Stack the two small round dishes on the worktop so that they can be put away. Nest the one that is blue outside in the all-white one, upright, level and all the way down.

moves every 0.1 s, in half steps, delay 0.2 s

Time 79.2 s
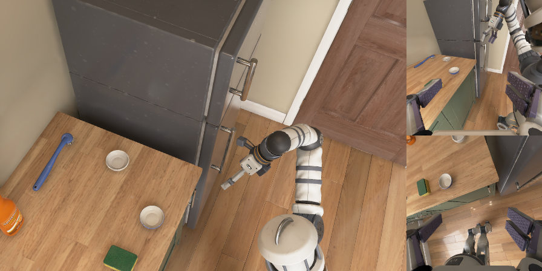C557 R553808409458591498560529574120e618799442 L533799304497530595600505502120e557825202

hold
R490504497501498502500
R477508493505496504500
R451516485509492508500
R426522477514488512500
R408528470518486516500
R400534466521484517500
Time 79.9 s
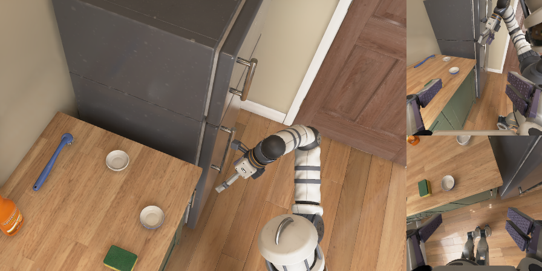C557 R547810407455590500556528578120e616798442 L533799304497530595600505502120e557825202

R396538467522482518500
R395542465522482518500
R396544467523484520500
R399548467525484519500
R401550468525484519500e427506478
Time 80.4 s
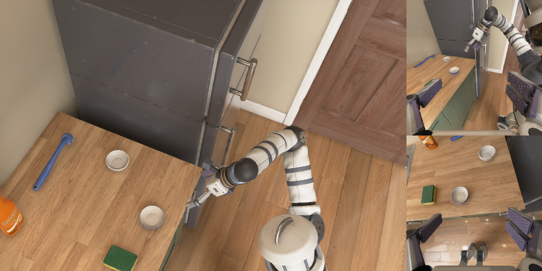C557 R522819399444582509542519589120e602794439 L533799304497531595600505502120e557825202

R403552469525484519500e425512475
R414548471522486516500
R430542476518490514500
R452530484513494510500
R473518491508496507500
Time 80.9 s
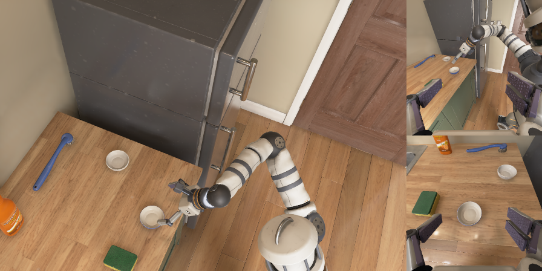C557 R498832392433572517529504596120e583795433 L533799304497531595600505502120e557825202

R486508495504498505500
R494502499
hold
hold
hold
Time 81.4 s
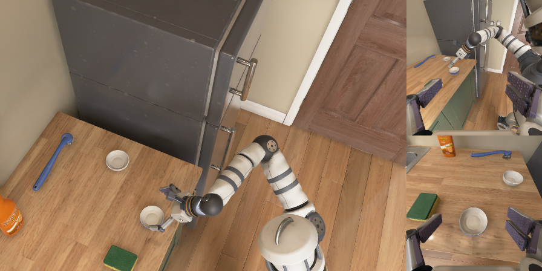C557 R493835390430568519526500596120e578796430 L533799304497530595600505502120e557825202

R497510500
R496524498
R492546499
R487560500
R486562501500498500500
R487556503
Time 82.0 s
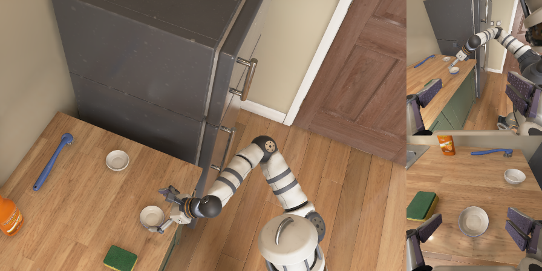C557 R492840390429568519527500596120e577798430 L533799304497530595600505502120e557825202

R491540502
R494524502500500500460
R498514501500500500460
R498506501500500500460
R500502500
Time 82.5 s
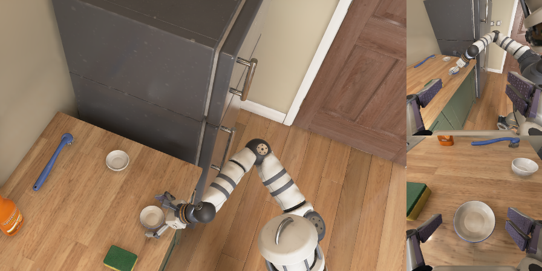C557 R489851390429568519526500597120e573803430 L533799304497530595600505502120e557825202

hold
R500500500500500500463
R500500500
hold
hold
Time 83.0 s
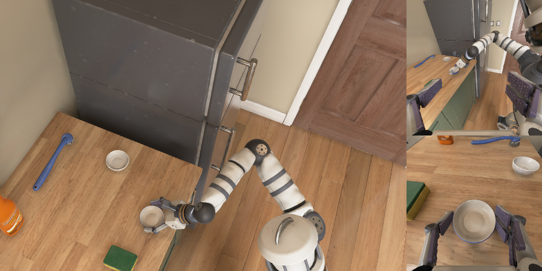C557 R489852390429568519526500597083e573804430 L533799304497530595600505502120e557825202

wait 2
R498484504
R495464509
R484438528
R475430550
R462444575
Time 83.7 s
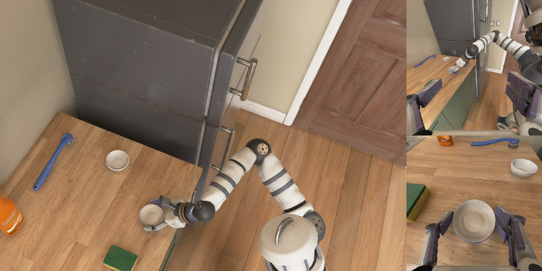C557 R489849391429568519526500597083e574803430 L533799304497530595600505502120e557825202

R454466594
R447488605
R445498609
R446504610
R448504606
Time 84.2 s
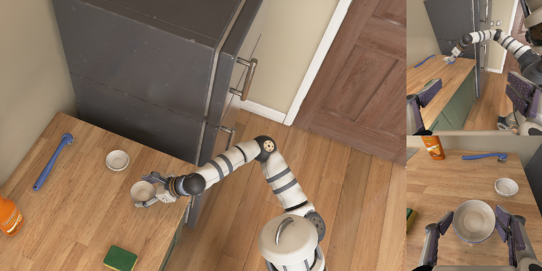C557 R479838409430569518525500597083e578802433 L533799304497530595600505502120e557825202

R456506590
R465504573
R477502548
R487502528501502502500
hold
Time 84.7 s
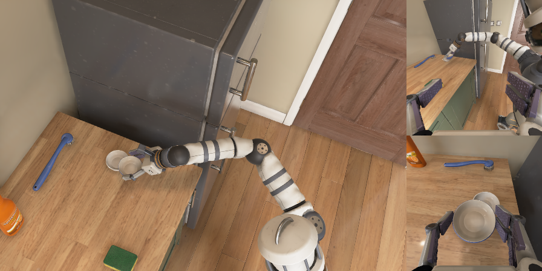C557 R467839433430569518525500597083e574807432 L533799304497530595600505502120e557825202

hold
hold
R500500500
hold
R495500504
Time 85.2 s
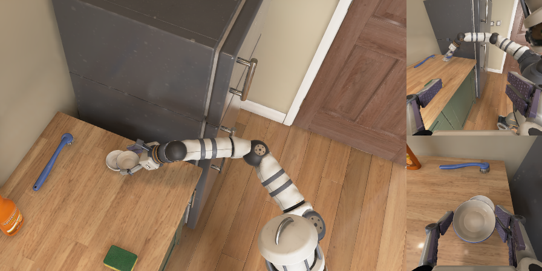C557 R465839437430568519526500596083e573808432 L533799304497530595600505502120e557825202

R485502509
R472504519
R458508528
R455510530
R463518524
R475524517
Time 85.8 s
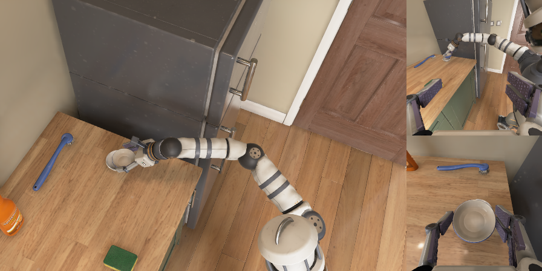C557 R460840440430569519526500597083e568809428 L533799304497530595600505502120e557825202

R486530511
R494528505
R498522501
R500514500
hold
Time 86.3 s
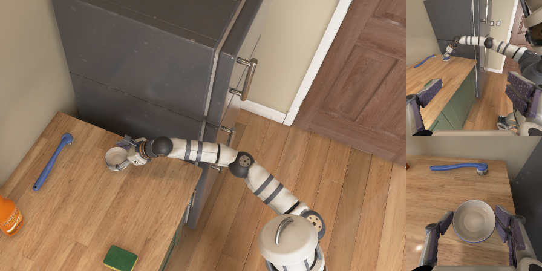C557 R455846444430568519526500596083e562814424 L533799304497530595600505502120e557825202

hold
hold
R500506500497500500517
hold
hold
hold
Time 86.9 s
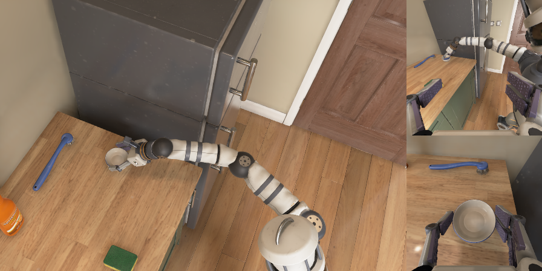C557 R455847444429568520526500596083e562814424 L533799304497530595600505502120e557825202

hold
hold
R503494500500500500520
R507482499
R518462496
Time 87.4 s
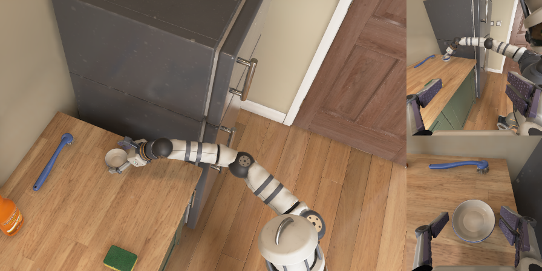C557 R455848444429568519526500597103e562815424 L533799304497530595600505502120e557825202

R529444492
R541430488
R555424485
R561428483
R561438483e551474526
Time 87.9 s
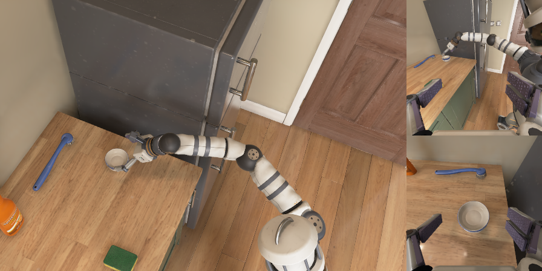C557 R461836442429568519526500596120e567809428 L533799304497530595600505501120e557825202

R550456486
R534472491
R519484495
hold
hold
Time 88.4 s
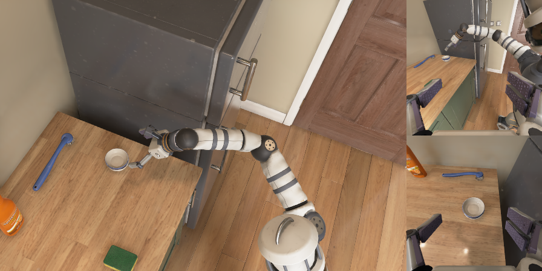C557 R473824439429568519526500596120e579802434 L533799304497530595600505501120e557824202

hold
hold
hold
hold
hold
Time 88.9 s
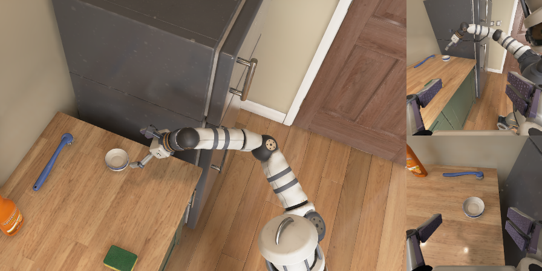C557 R474823439429568519526500597120e579802434 L533799304497530595600505502120e557824202

hold
hold
hold
hold
hold
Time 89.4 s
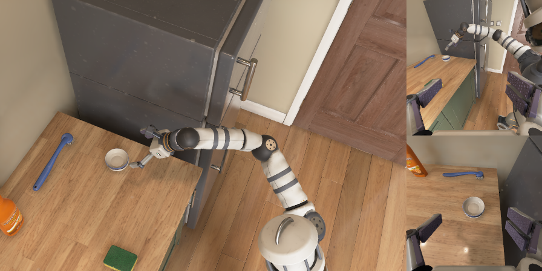C557 R474823439429568519526500597120e579802434 L533799304497530595600505502120e557824202

done
